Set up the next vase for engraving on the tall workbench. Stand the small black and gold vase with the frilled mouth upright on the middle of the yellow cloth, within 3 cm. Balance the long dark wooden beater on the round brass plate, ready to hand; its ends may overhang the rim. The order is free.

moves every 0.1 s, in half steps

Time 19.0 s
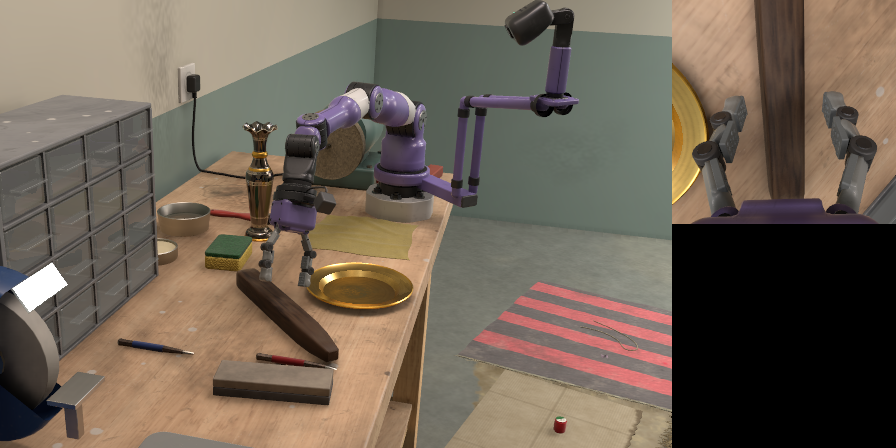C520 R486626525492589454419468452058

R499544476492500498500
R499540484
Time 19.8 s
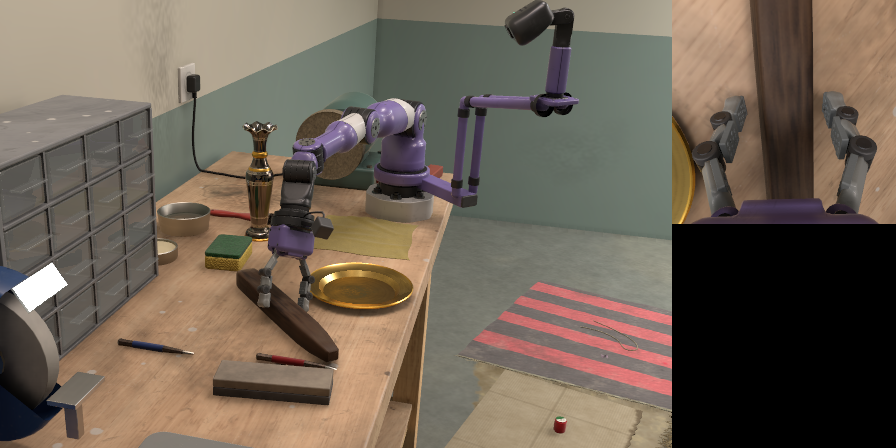C520 R486634522493588453418467452058

R500500500500500500460
hold
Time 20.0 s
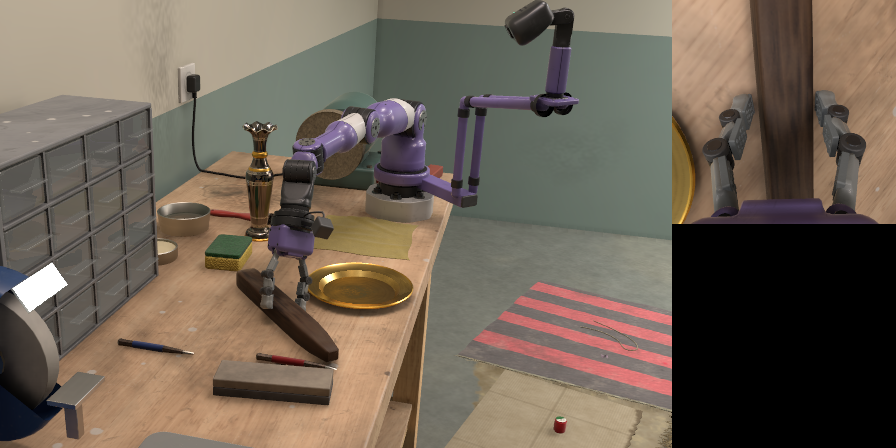C520 R486634522493588452418467452043

R500500500500500500460
R500504500500500500490
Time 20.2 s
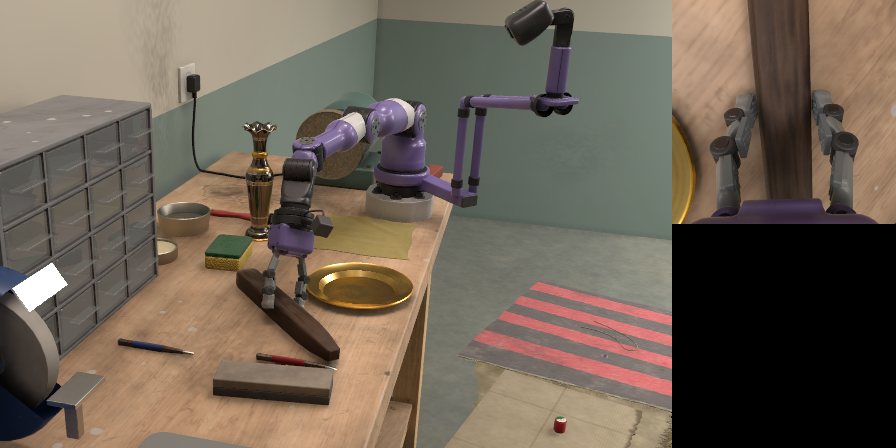C520 R486633522493588452418467452042

R500506500500500500490
R500506500500498500490
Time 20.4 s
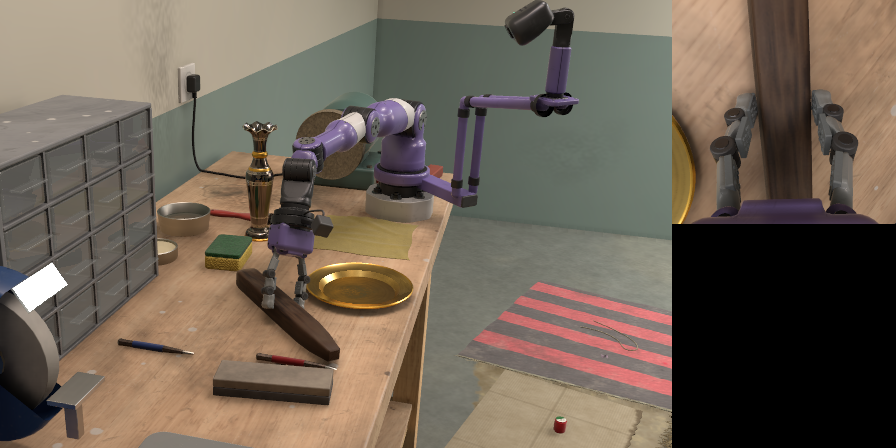C520 R486633522493588452418467452042

hold
hold
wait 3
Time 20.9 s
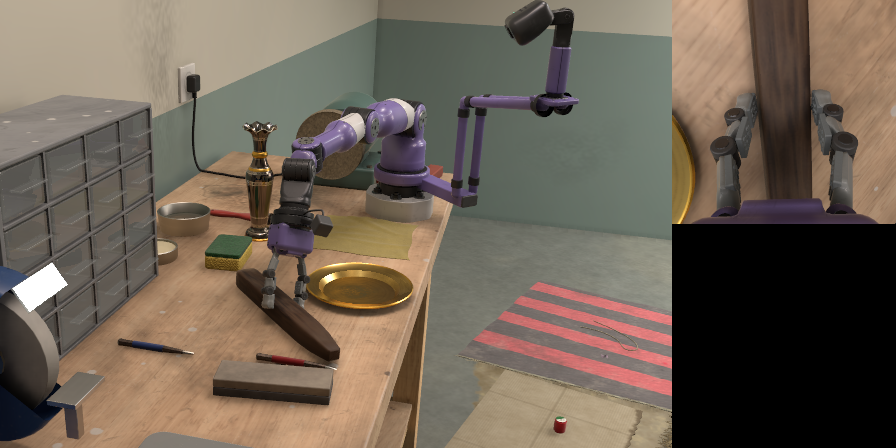C520 R486633522493588452418468452042

R500484500
R500464502
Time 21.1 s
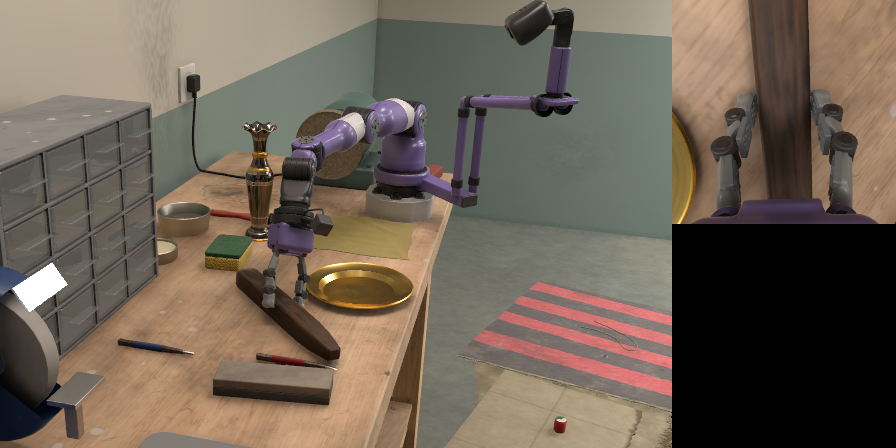C520 R486632522494588452419468452039

R500454502500500502490
R500456502500500500490
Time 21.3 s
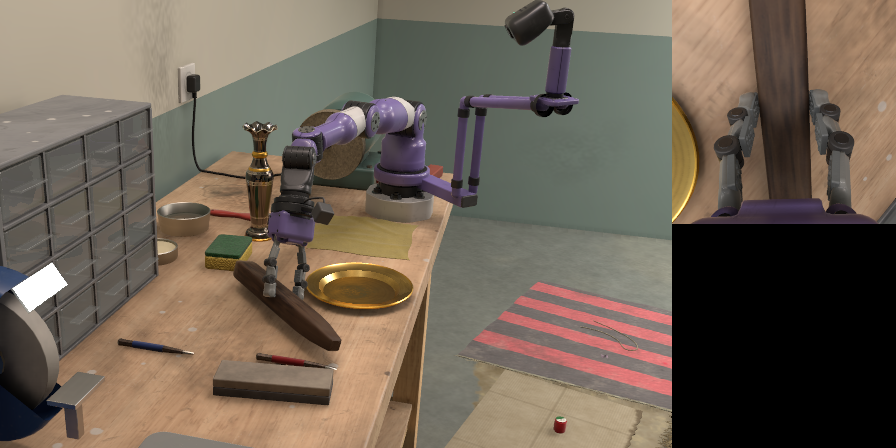C520 R486627522493588452419467452038

R500470502500500500490
R500488500500500500490
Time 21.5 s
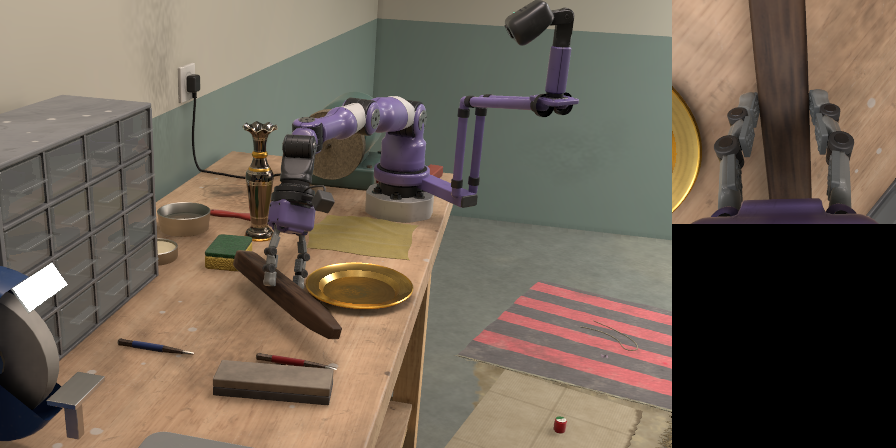C520 R486624523493588453419468452038

hold
R500500500
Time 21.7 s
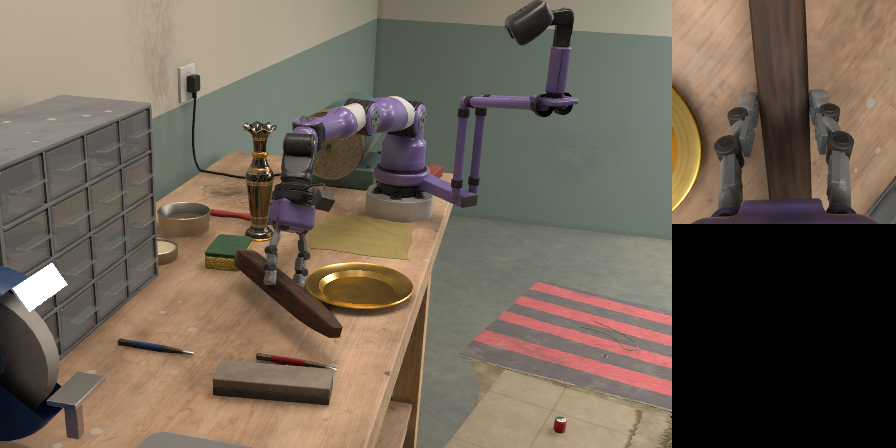C520 R486624522493588453419468452038

hold
hold
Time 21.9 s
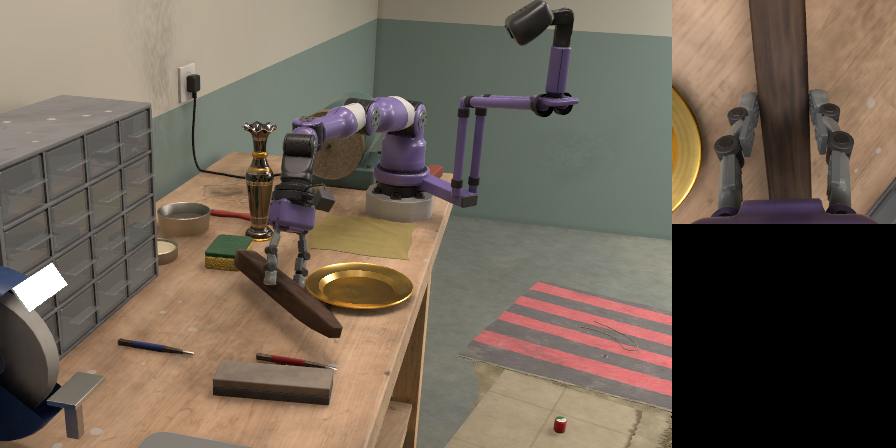C520 R486624522493588453419468452038

R508498506
R515496515502500498500
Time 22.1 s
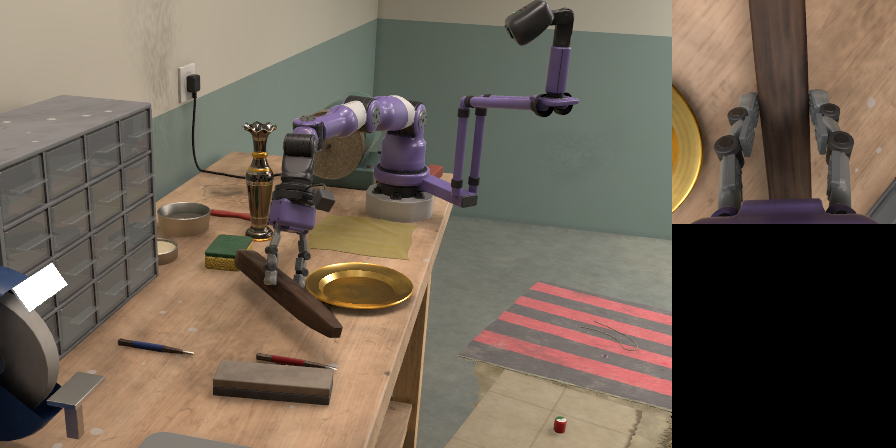C520 R487624523493588452418468452038

R525496523502500496500
R531496527502500494500
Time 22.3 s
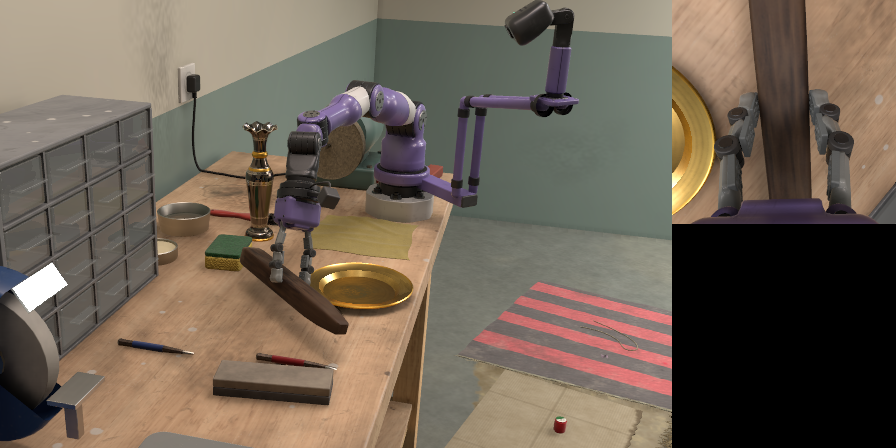C520 R489623525495588453418469452038

R538496536504500492500
R548496542506500490500
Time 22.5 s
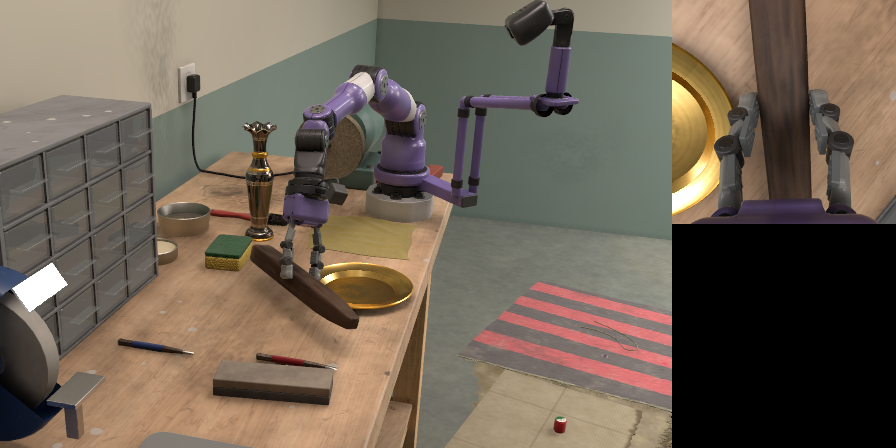C520 R493623529497589454417472451038

R556494550506500490500
R562494557509500488500
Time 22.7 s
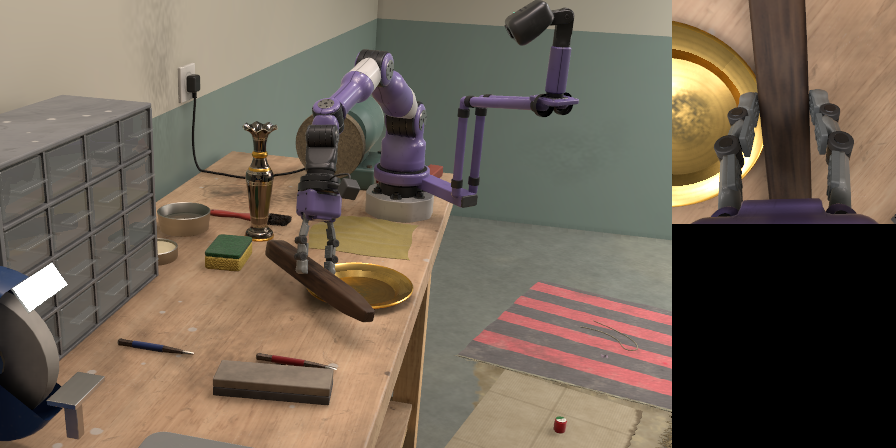C520 R499622535500590456416476451038

R569494561509498486500
R571498563509498486500
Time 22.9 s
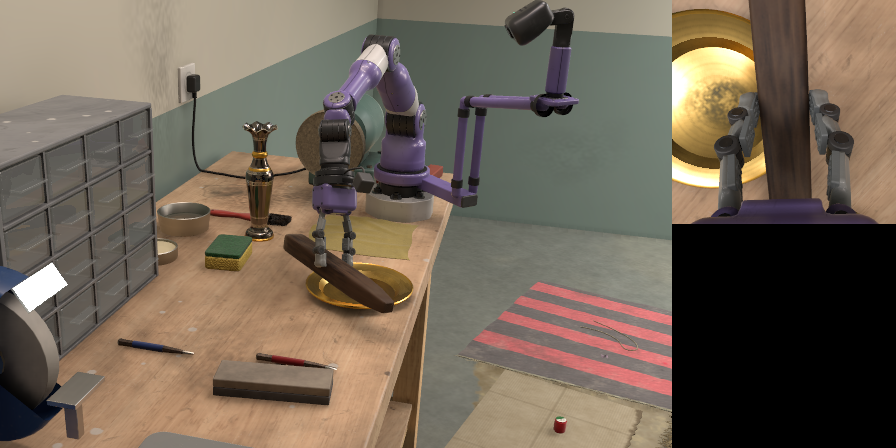C520 R507622541504591458415481450038

R558512551509500488500
R541526532506500492500
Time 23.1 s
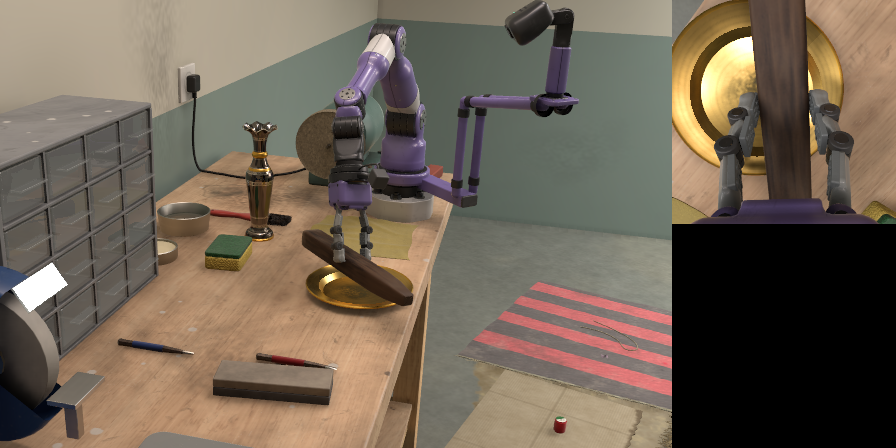C520 R513623547508592461414486450038

R521530515504500494500
R506526504
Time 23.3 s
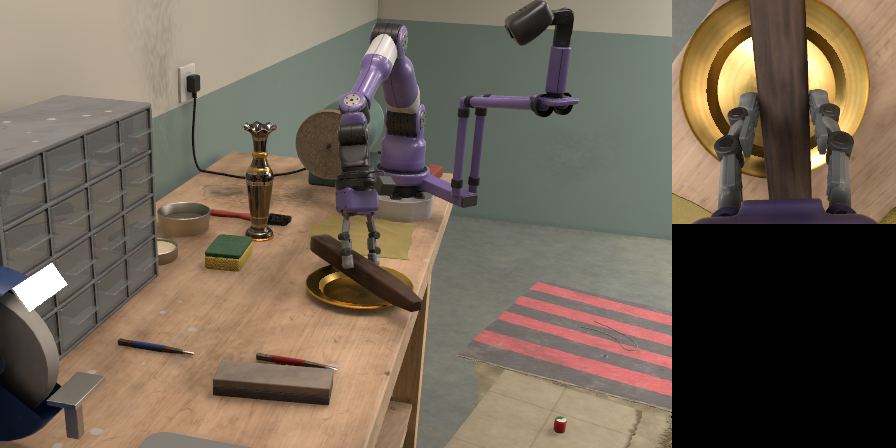C520 R516626549510592462414489450038

R500516500
hold
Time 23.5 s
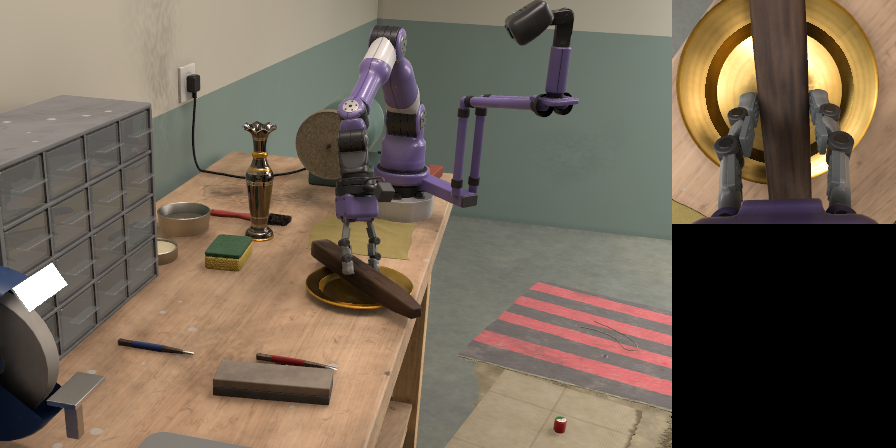C520 R516628549511592462414489450038

hold
R500502500500500502520
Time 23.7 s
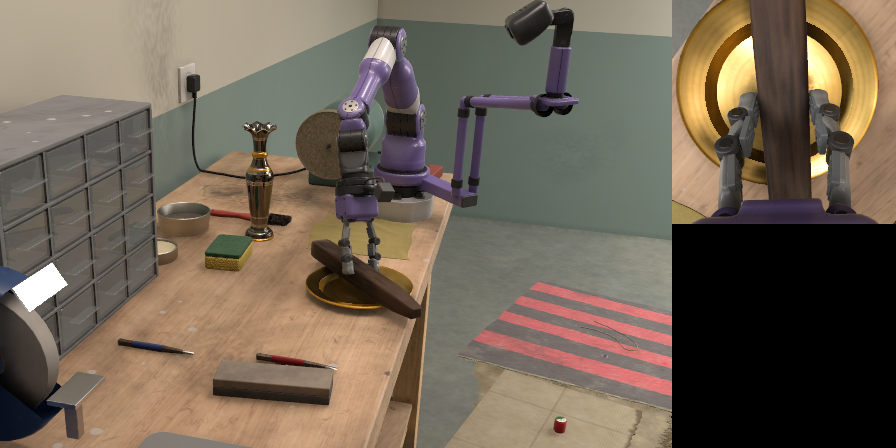C520 R516628549511592462414489450038

hold
R500502500500500500500
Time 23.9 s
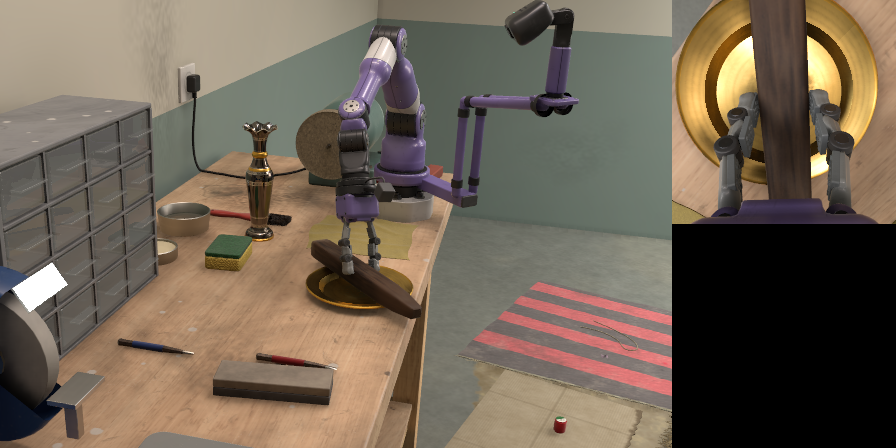C520 R516628549510592462414489450043

hold
hold
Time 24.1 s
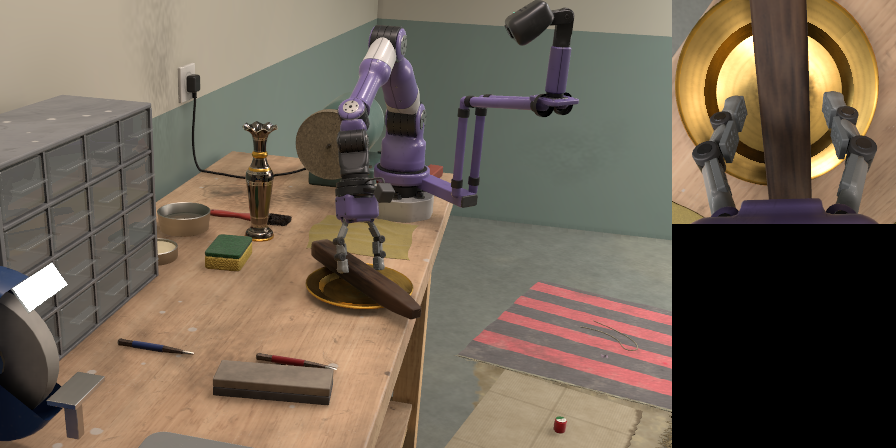C520 R516629549510592462414489450058

hold
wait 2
R500476500
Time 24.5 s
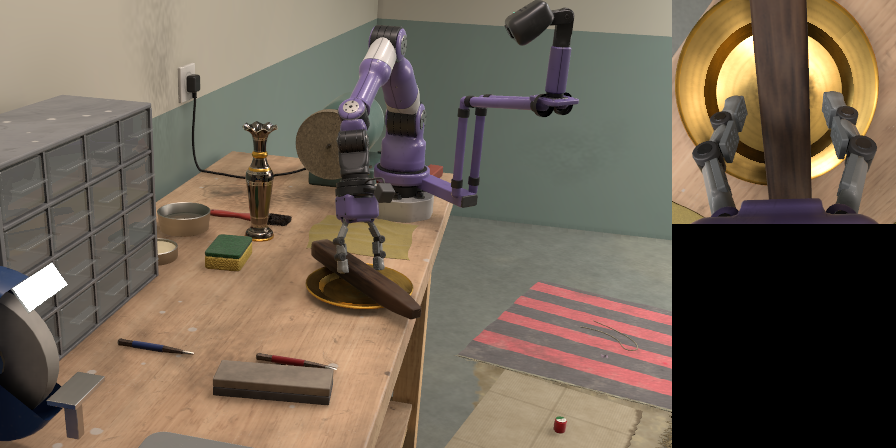C520 R516629549510592462414489450058

R498450502500500500503
R484430507502504500500
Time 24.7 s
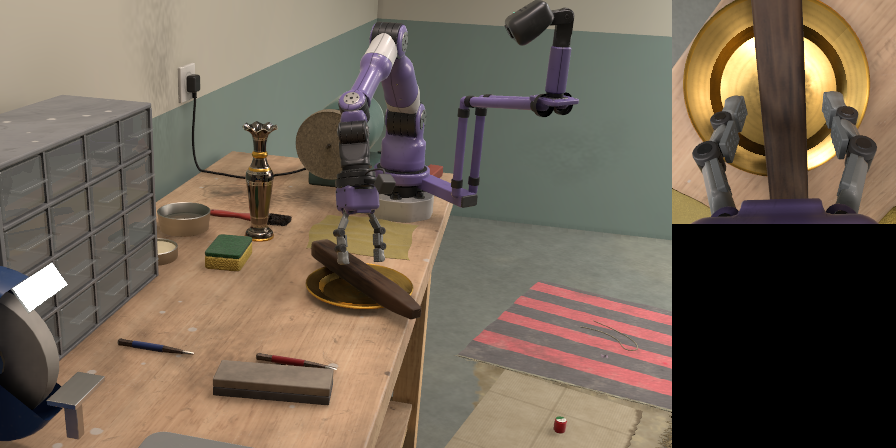C520 R516623549510592462414489450058

R467422513506508500508
R447424520508512500500
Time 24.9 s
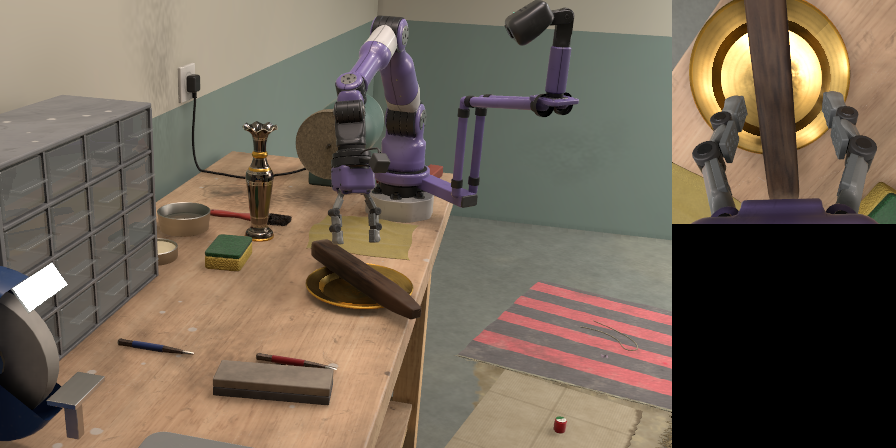C520 R513614551509593464413490452060

R431432527510516502511
R424436537512520503500
